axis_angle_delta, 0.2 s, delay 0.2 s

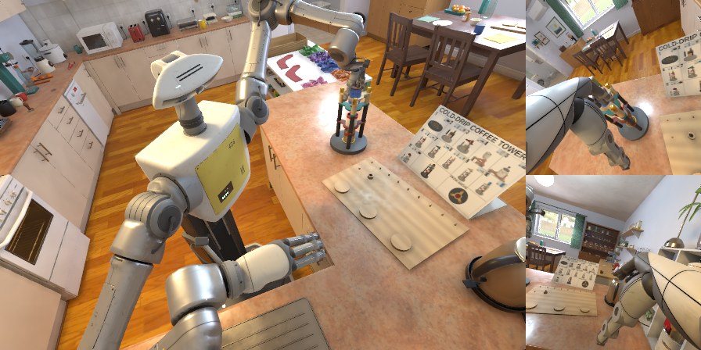R 410 -167 417, 18 61 -77, 74 43 52, 104, tips 9 -10 133, 25 112 135, 7 113 135, -11 113 131. L 377 563 421, 0 0 -100, -22 -98 0, 104, tips 9 10 133, 25 -110 136, 7 -112 135, -11 -113 131. Base. Camera 529 -396 927, -40 58 -71, 88 45 -13

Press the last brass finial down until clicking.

done
